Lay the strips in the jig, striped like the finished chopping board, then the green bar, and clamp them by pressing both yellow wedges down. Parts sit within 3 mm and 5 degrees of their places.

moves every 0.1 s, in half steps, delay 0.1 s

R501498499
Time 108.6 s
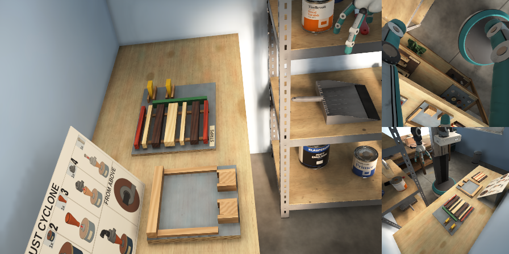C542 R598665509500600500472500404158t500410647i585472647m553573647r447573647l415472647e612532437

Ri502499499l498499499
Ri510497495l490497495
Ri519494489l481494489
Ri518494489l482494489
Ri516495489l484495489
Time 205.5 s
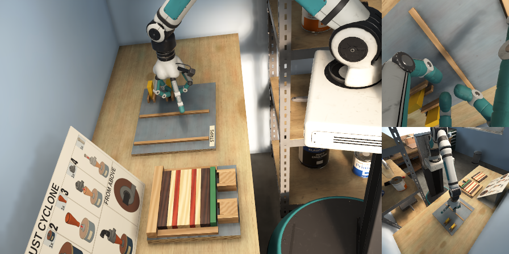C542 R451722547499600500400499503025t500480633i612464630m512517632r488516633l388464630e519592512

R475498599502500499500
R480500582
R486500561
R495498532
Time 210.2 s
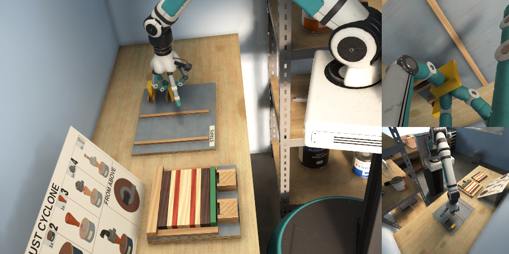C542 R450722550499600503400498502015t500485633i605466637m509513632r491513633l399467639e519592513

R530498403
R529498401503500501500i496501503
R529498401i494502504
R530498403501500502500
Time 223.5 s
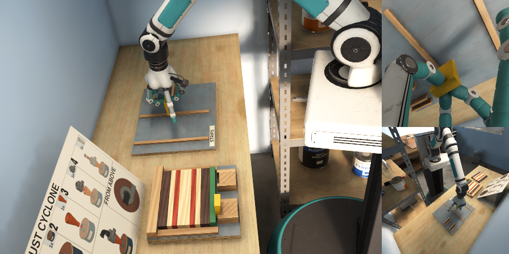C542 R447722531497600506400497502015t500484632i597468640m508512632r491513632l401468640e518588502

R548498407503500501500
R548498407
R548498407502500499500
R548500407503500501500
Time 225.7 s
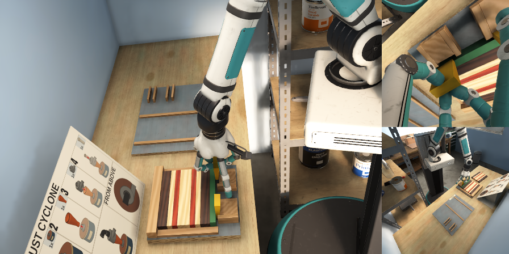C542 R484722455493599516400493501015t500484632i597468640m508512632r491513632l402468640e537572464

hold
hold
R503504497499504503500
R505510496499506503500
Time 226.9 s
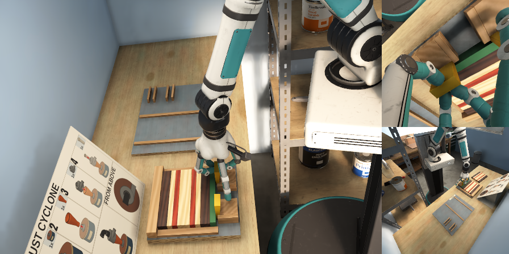C542 R484727456492600501400492506015t500484632i597468640m509512633r491513632l402468640e533574468

R501516502498500501500t500501499m500499499r500499499
Rt500499500m500501500r500501500
hold
Rt500499500m501501500r499501500
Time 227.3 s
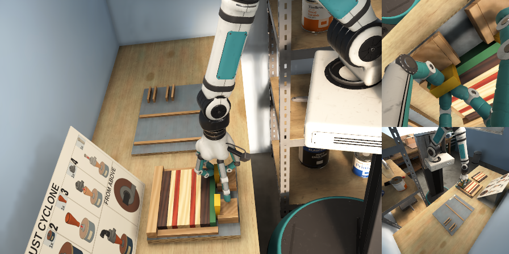C542 R484730456492600499401492506017t500483633i597468640m509513633r491513633l402468640e531575467

Rt500499500m501501500
Rt500497500m502502500r498502500
Rt500498500
hold
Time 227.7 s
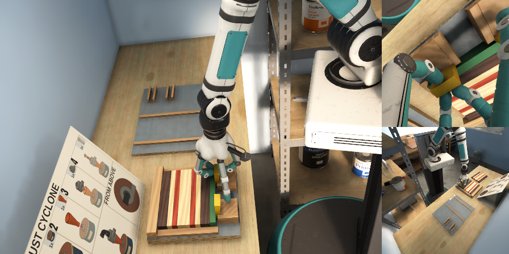C542 R484730456492600499401492506021t500480633i597468640m510515633r489515633l402468640e531575467

Ri507498496m501501500l494498496
Ri510497493l490497493
Ri512496491l489496491
Ri509497493l491497493
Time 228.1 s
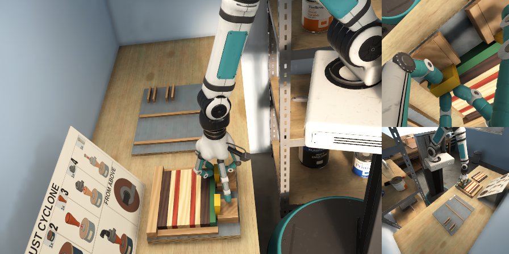C542 R484730456492600499401492506023t500480633i604466636m511516633r489516633l395466636e531575467

Ri506498495
Ri503499497l496499497
Ri501500499
R501488502502496493500i503499497
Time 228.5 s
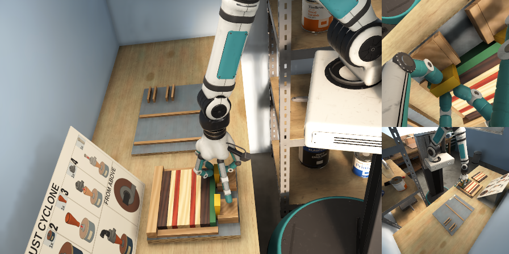C542 R484730456492600499401492506023t500480633i610464632m511516633r489516633l387463629e531575467

R503476501501494485500t500501500i503499497m499499500r500499500
R503474501500496487500t500505500m497496500r503496500
R503482503
R503490501t500505500m497495500r503496500
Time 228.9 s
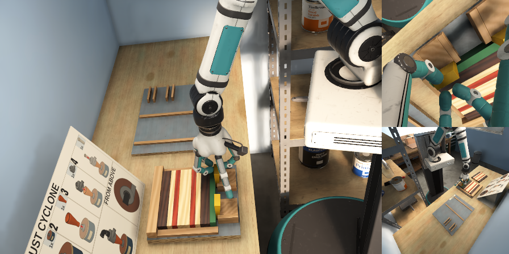C542 R484726456500600500400500503018t500483633i610464632m510514633r490514633l388464630e532574468

Rt500505500m497495500r503496500
Rt500505500m497495500r503496500
Rt500505500m496495500r503495500
R501504502t500505500m496495500r503495500
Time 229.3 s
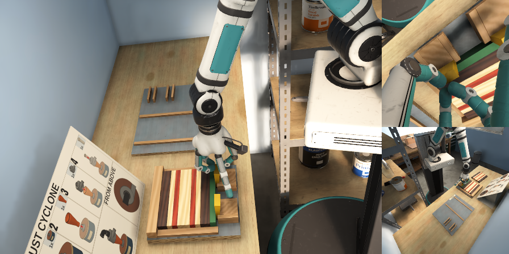C542 R484725456500600500400500503007t500489633i610464632m507509634r493510633l388464630e533573469

R501510502t500505500m495495501r504495500
R503514501t500502499m497498498r503497499
R503514501t500505496i501500499m494494495r506495495l501500500
R503514501t500504496i495502504m495496496r505497495l506502506
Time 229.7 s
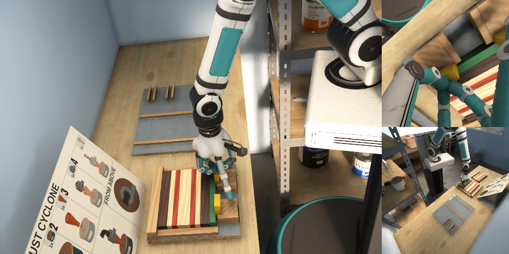C542 R484728456500600500400500503000t500493633i610464632m506504634r493505634l389464631e531575468

R505518502t500503499m495498499r504499498
R505518502t500503499i498501502
R507516502t500502499i502499498m496499500
R506498500m496500500l502501501
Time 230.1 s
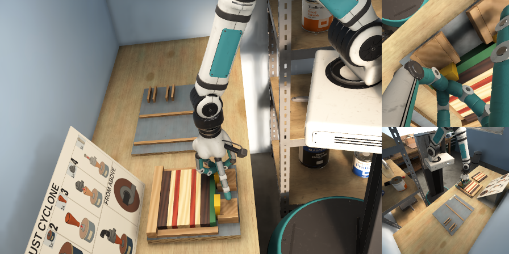C542 R484728456499600500400499503000t500493632i603467638m506503632r493504632l395466636e530575468

R505478492t500501499
R502474461l503501502
R502484426r503498497
R500494408m497499498
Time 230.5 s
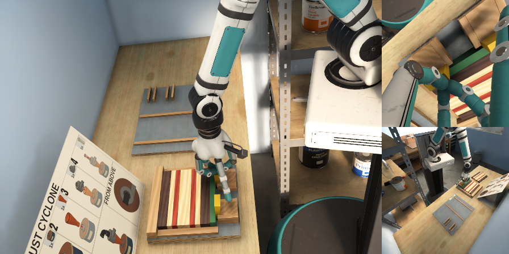C542 R484724450500600500400500503000t500492632i602467638m506504634r493505634l397467637e533574467

R499498406
R501504423
R501510446
R501516474
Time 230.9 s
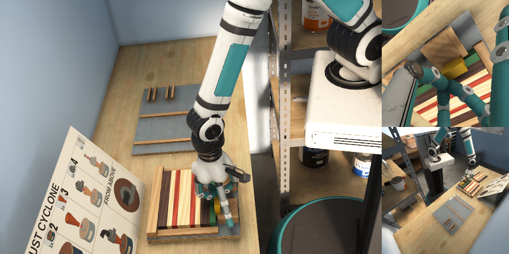C542 R484726430500600500400500503000t500492632i602467638m506504634r493505633l398467638e533577455

R502516493
R503516501
R503516501r503499498
R503516503
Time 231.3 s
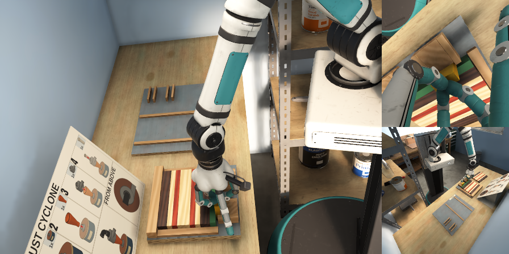C542 R483728429499600500400499503000t500492632i602467638m505503632r493504632l398467638e531578454

hold
Rt500501500r502500500
Rm498501501
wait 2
R506492504t500499501i503499498m500503502r500501501
R510470505t500489506m507513508r493510507l496499497
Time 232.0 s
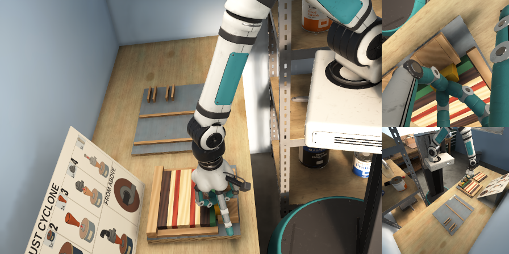C542 R483728428499600499400499503000t500492631i602467638m505503631r493504631l398467638e531579454

R519444506t500478511i509497492m513522511r487519511l491497493
R535426508t500471512i508498494m518527511r483526512l490497492
R548426510t500473508i505498495m516523507r486523508l492497493
R553434510i504499497
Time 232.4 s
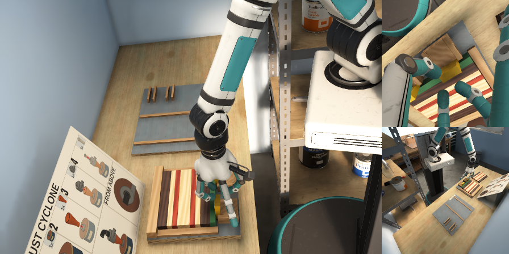C542 R488718429499600500400499503039t500473642i607465635m516522642r482520642l391465633e540572458

R543448507t500491502i504498496
R532464505t500498500
R518482504m500500501
Rr500501500
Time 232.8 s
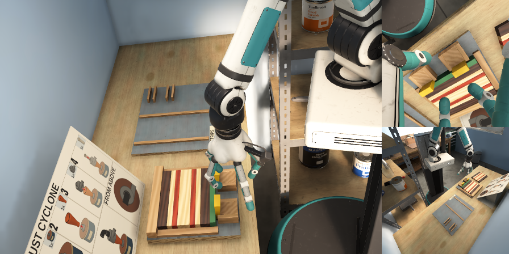C542 R497706431499600500400499503072t500455646i611463630m526536645r474534645l387463629e553565464

Rm499499500r501501500
Rt500501500
hold
hold
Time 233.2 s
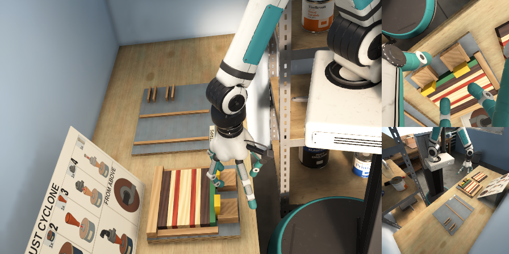C542 R497706431500600500400500503071t500457645i612463629m525535646r474535645l387463629e554564464

hold
hold
hold
hold
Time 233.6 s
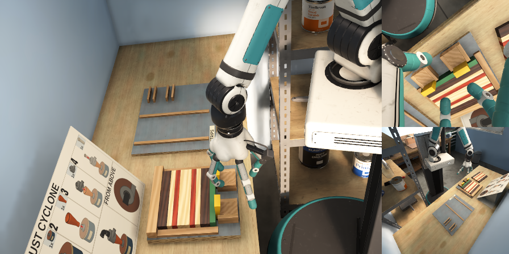C542 R497706431500600500400500503070t500457645i612463629m525535645r474535645l387463629e554564464

hold
hold
hold
hold
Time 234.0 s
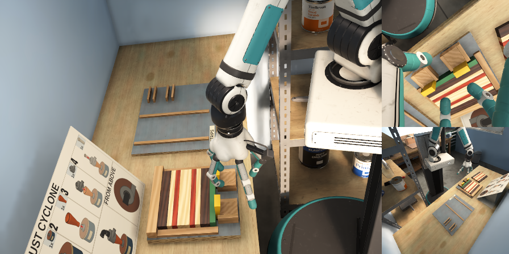C542 R497706431500600500400500503070t500457645i612463629m525535645r474535645l387463629e554564464

done
